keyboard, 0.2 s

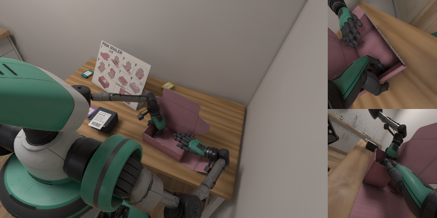R 164 926 528, -45 87 20, -65 -47 60, 27, tips 50 106 74, 27 143 97, 5 153 102, -18 145 97, -40 121 86. L -6 914 657, -30 93 20, -78 -36 51, 31, tips 15 -20 123, 24 -67 124, 6 -66 125, -10 -41 64, -22 -39 58. Base. Camera 937, 5 74 67, 100 -6 0

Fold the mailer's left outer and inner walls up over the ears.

R> thumb 1 -1 -1 L> x25 thumb 1 -10 -2 index 0 4 0 middle 0 5 -2 ring 0 0 -3 little 0 0 -2
